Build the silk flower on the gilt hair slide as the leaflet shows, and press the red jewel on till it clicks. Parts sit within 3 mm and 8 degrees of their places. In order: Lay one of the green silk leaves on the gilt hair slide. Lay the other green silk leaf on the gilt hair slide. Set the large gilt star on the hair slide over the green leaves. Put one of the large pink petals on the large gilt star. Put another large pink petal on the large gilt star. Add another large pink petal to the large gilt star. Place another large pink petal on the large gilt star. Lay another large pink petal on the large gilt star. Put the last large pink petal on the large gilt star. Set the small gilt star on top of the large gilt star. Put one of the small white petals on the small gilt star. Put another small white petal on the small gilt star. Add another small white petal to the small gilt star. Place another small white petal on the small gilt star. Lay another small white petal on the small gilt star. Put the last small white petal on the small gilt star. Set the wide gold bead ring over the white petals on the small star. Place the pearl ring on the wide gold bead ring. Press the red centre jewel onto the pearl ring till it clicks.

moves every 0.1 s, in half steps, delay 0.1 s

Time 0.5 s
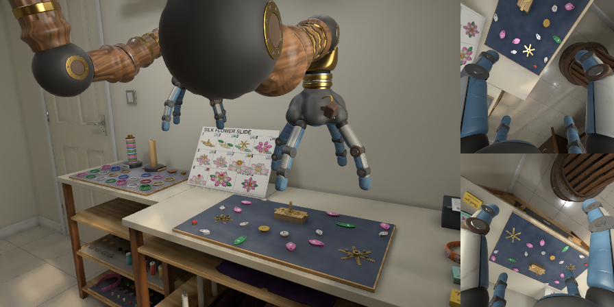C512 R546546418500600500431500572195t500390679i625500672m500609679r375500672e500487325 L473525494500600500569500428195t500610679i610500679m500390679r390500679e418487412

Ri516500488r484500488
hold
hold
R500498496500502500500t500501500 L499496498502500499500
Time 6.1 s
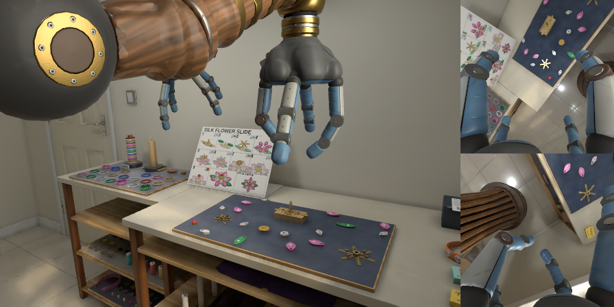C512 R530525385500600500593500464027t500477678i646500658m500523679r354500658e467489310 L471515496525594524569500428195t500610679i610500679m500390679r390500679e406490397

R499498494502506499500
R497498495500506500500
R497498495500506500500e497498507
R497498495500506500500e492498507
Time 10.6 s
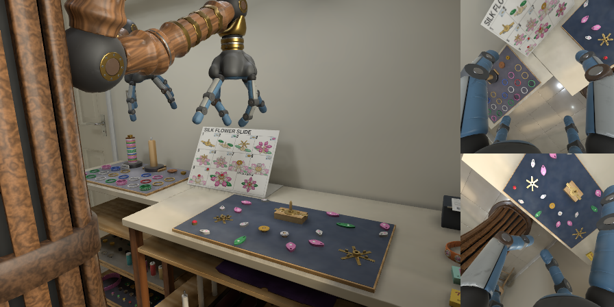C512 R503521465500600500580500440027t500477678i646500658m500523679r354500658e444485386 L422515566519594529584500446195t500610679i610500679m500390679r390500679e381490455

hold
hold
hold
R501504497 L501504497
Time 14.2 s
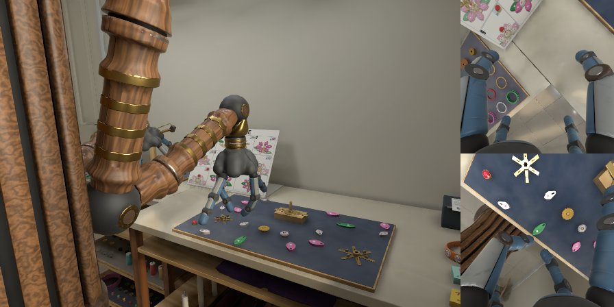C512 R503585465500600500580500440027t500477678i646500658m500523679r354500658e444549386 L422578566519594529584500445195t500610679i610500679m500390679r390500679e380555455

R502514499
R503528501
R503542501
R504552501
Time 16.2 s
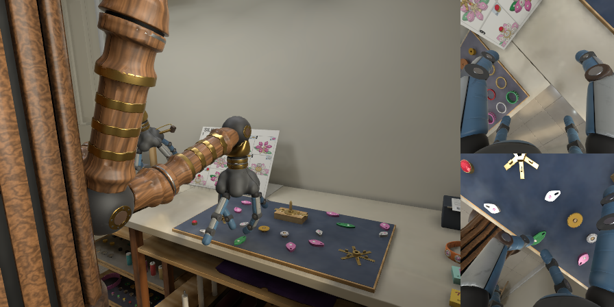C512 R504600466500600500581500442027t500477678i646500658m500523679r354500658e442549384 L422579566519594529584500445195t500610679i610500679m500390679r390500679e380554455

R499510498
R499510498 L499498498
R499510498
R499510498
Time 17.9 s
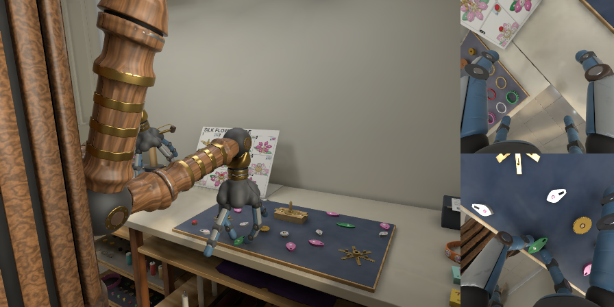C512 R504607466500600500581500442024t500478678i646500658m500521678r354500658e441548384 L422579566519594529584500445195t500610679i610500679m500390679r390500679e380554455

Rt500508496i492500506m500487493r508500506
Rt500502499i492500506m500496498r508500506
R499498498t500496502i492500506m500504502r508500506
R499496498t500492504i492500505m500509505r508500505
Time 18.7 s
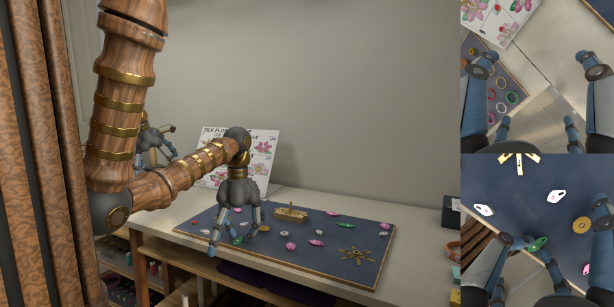C512 R504606466500600500581500442023t500478679i632500668m500521678r368500668e441548384 L422579566519594529584500445195t500610679i610500679m500390679r390500679e380554455

R501500497
Ri503500497r497500497
Rt500502500m500499500
Rt500505500m500495500
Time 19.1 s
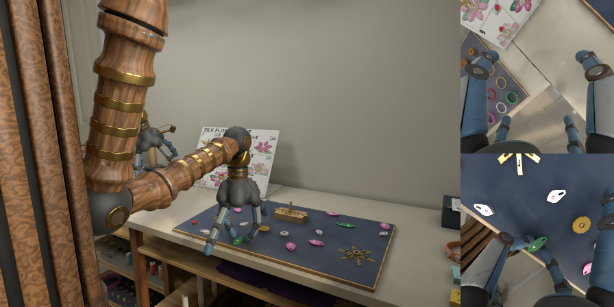C512 R504606466500600500581500442026t500478679i646500658m500523679r354500658e441548384 L422579566519594529584500445195t500610679i610500679m500390679r390500679e380554455

Rt500505500
Rt500505500m500495500
Rt500505500m500495500
Rt500505500m500495500
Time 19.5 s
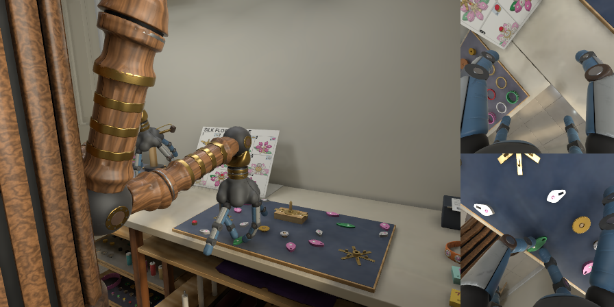C512 R504606466500600500581500442014t500484679i646500657m500518679r354500657e441548384 L422579566519594529584500445195t500610679i610500679m500390679r390500679e380554455

Rt500505500m500495500
Rt500506500m500494500
Rt500506499m500493499
Rt500507499m500492499
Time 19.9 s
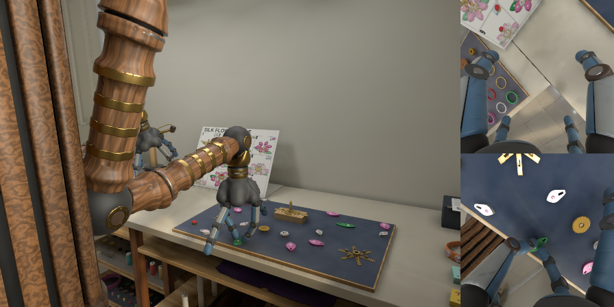C512 R504606466500600500581500442005t500489680i646500657m500514681r354500657e441548384 L422579566519594529584500445195t500610679i610500679m500390679r390500679e380554455

R499502498t500502499m500493498
Rt500505497i498500502m500493496r502500502
Rt500506496i494500505m500492494r506500505
R499490498500498500500i492500506r508500506
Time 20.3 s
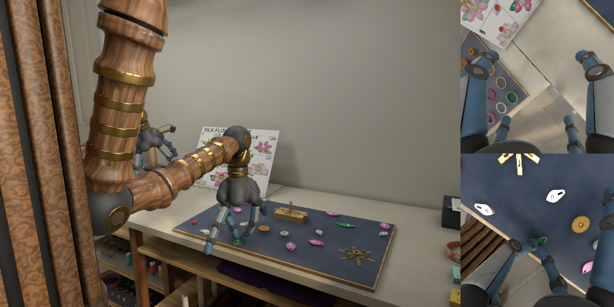C512 R504606466500600500581500442003t500489680i644500659m500512680r356500659e441548384 L422579566519594529584500445195t500610679i610500679m500390679r390500679e380554455

R502470499500494500500i492500506m500492495r508500506
R519454508500478500500i493500506r507500506
R540444521501458502500
R560456531501444502500i493500505r507500505e614526521
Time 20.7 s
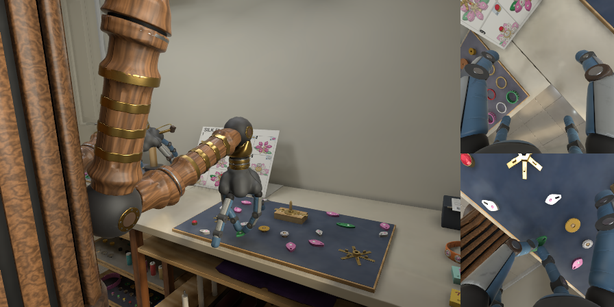C512 R507598468501600500588499453003t500489680i637500665m500513680r363500665e445550384 L422579566519594529584500445195t500610679i610500679m500390679r390500679e380554455

R574474535501438502500i493500504r507500505e629522522
R579488538501438502500
R582494541501436502500i495500503r505500503
R583498543501434502500r502500501
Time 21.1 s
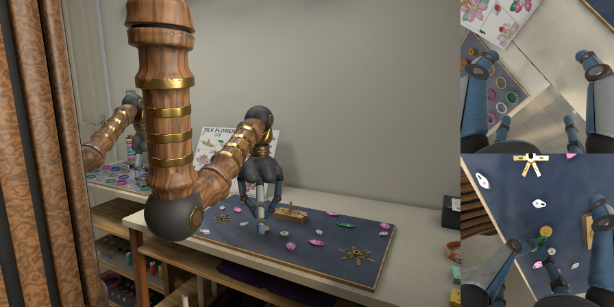C512 R523593477500600499600500498004t500489680i629500670m500513680r370500670e473555388 L422579566519594529584500445195t500610679i610500679m500390679r390500679e380555455

R585498544503434501500
R588498546503434501500r501500500
R586498546503432501500e628464520
R584500545503432501500e618458521
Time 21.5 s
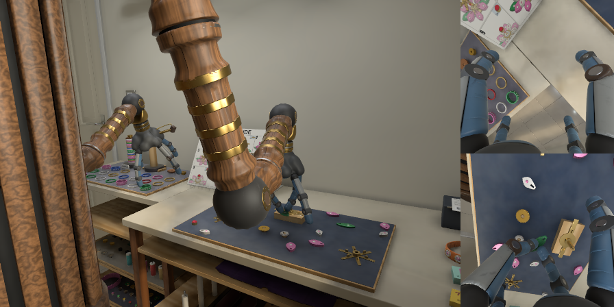C512 R544593488500600499584500554004t500489680i626500672m500513680r373500671e512549393 L422579566518594529584500445195t500610679i610500679m500390679r390500679e380554455

R582504541503436501500e606456523
R568508535503446501500e588460518
R545512523504462501500e562468510
R525510511504478501500
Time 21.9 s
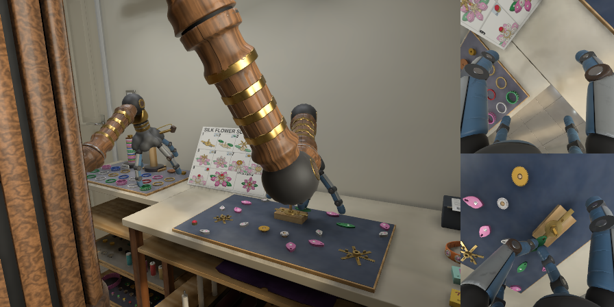C512 R558595496500600499558501581004t500489680i626500672m500513680r374500671e528542397 L422579566518594529584500445195t500610679i610500679m500390679r390500679e380555455

hold
hold
hold
R500500500
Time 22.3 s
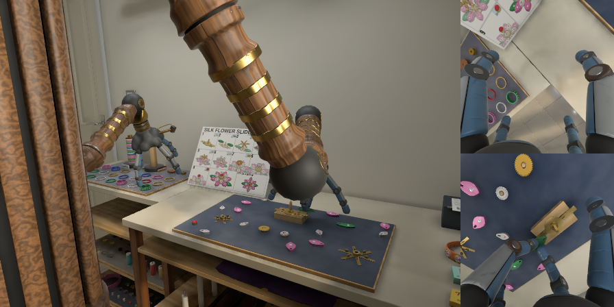C512 R560596497500600500553500585004t500489680i626500672m500513680r374500671e532540397 L422579566519594529584500445195t500610679i610500679m500390679r390500679e380554455

hold
hold
hold
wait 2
R494496500500498500500
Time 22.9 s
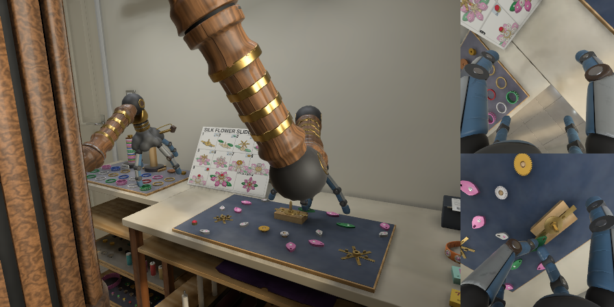C512 R560596497500600500553500585004t500489680i626500672m500513680r374500671e532540397 L422579566518594529584500445195t500610679i610500679m500390679r390500679e380554455

R489494504
hold
hold
hold
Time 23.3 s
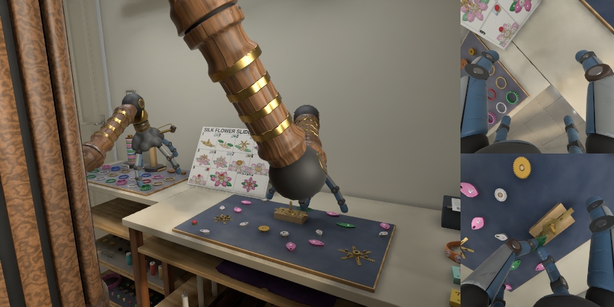C512 R558596498500600500552500585004t500489680i626500672m500513680r374500671e532540397 L422579566518594529584500445195t500610679i610500679m500390679r390500679e380554455

hold
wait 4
R497502499500496500500
R495506497500492500500
R497508497500494500500
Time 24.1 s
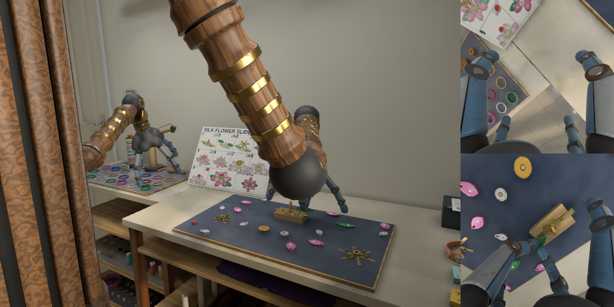C512 R558596497499600500550500586004t500489680i626500672m500513680r374500671e532540397 L422579566518594529584500445195t500610679i610500679m500390679r390500679e380554455

R499506498
R498504501
R497502499
R499504498
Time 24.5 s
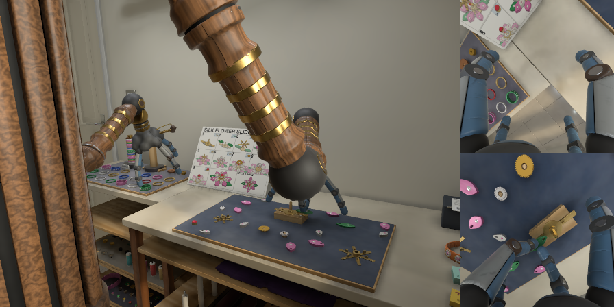C512 R558598498499600500549500587004t500489680i626500672m500513680r374500671e531540397 L422579566518594529584500445195t500610679i610500679m500390679r390500679e380554455

R499504498
R497504499
hold
R499500498
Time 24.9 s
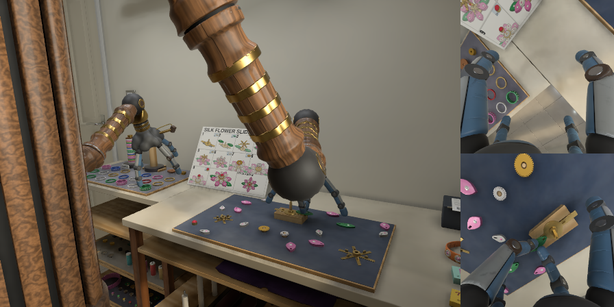C512 R558599497499600500549500587004t500489680i626500672m500513680r374500671e531540397 L422579566518594529584500445195t500610679i610500679m500390679r390500679e380554455

R499500498
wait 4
R497498499
hold
hold
R497498497
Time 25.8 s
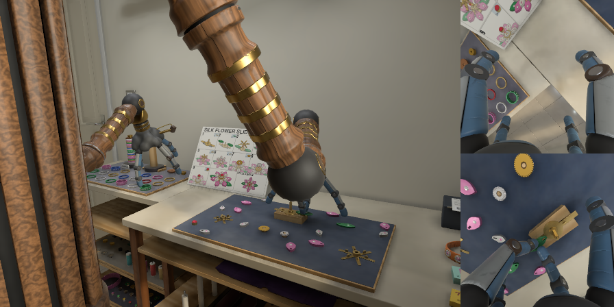C512 R558599497499600500549500587004t500489680i626500672m500513680r374500671e531540397 L422579566518594529584500445195t500610679i610500679m500390679r390500679e380554455

Rt500502498i505500497m500495497r495500497
Rt500495498i514500491m500502498r488500492
Rt500491499i518500487m500507499r485500490
Rt500490500i515500488m500508500r487500491
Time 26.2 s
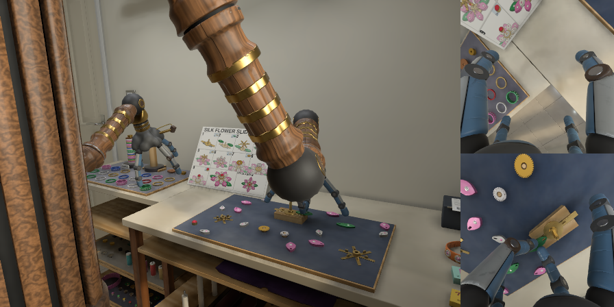C512 R558599497499600500549500587008t500486678i638500665m500514678r364500665e531540397 L422579566518594529584500445195t500610679i610500679m500390679r390500679e380554455

Rt500494501m500507501r490500492
hold
Rm500501500
R500496500
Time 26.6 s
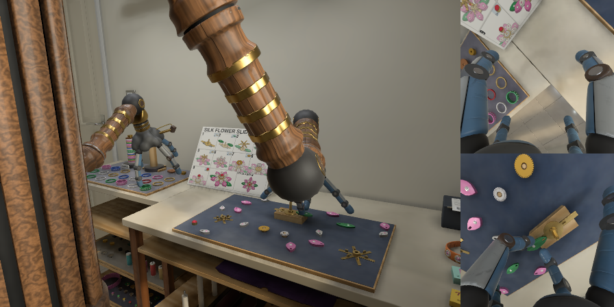C512 R558599497499600500549500587021t500479679i646500657m500520679r355500658e531540397 L422579566518594529584500445195t500610679i610500679m500390679r390500679e380554455

R500484500
R501474497
R510472493500504500500
R527476487500508500500
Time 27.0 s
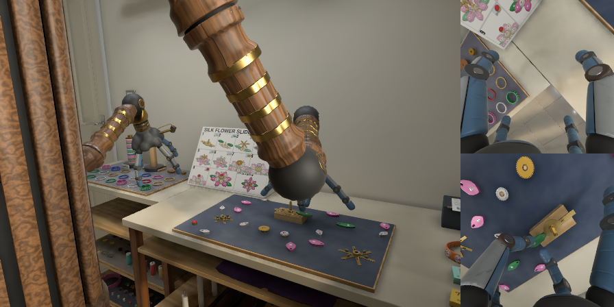C512 R559595497500600500550500587021t500479679i646500657m500520679r354500657e532540397 L422579566519594529584500445195t500610679i610500679m500390679r390500679e380554455

R552486479500516500500
R575494472500524500500
R582498468500526500500e529486491
R582502468499526498500e530484490
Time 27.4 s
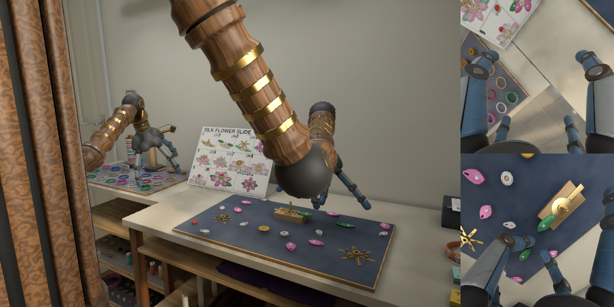C512 R574593492499600500563500577021t500479679i646500657m500520679r354500657e536538395 L422579566519594529584500445195t500610679i610500679m500390679r390500679e380554455

R578510469499524498500
R569516472500522500500
R542522480500516500500
R520524490501508497500
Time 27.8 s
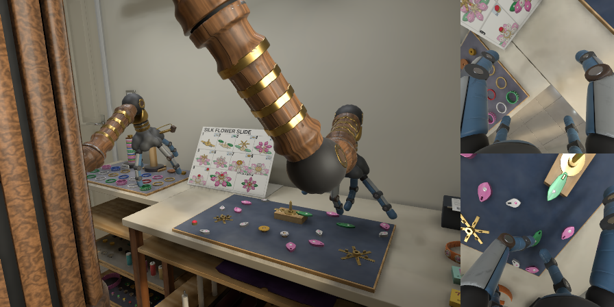C512 R588596486499600500574501567021t500479679i646500657m500520679r354500657e540536395 L422579566518594529584500445195t500610679i610500679m500390679r390500679e380555455

R505516496
R499502498499502498500
hold
hold
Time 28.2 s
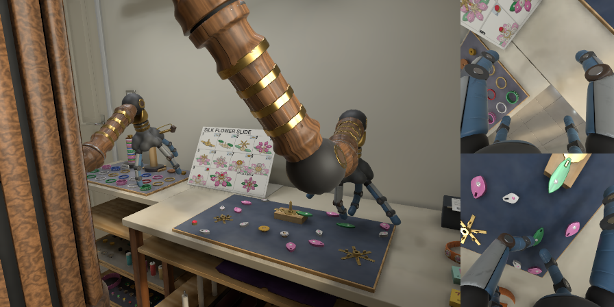C512 R590599485500600500576500565021t500479679i646500657m500520679r354500657e539536394 L422579566518594529584500445195t500610679i610500679m500390679r390500679e380555455

hold
R497514499500498500500t500496500m500504500
R498528501500496500500
R498528501m500504500
R497520499
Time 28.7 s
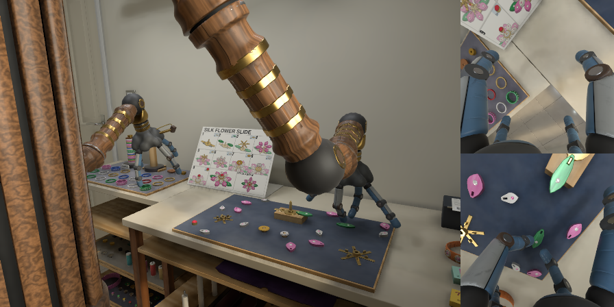C512 R590603486499600500575501566027t500476679i646500657m500523679r354500657e539536395 L422579566518594529584500445195t500610679i610500679m500390679r390500679e380555455

R496514499
R496506499
R497500499
hold
